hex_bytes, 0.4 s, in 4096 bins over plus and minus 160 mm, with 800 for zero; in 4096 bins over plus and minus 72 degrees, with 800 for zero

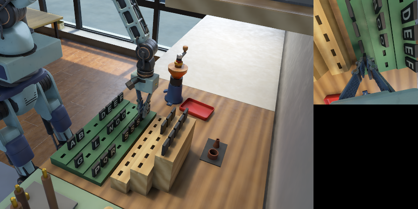R -10 658 860, -1 100 0, -91 -1 42, 8. Base. Camera 714, 4 58 81, 100 -7 0

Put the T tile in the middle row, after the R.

8067F97208087F57F2FFF800800800
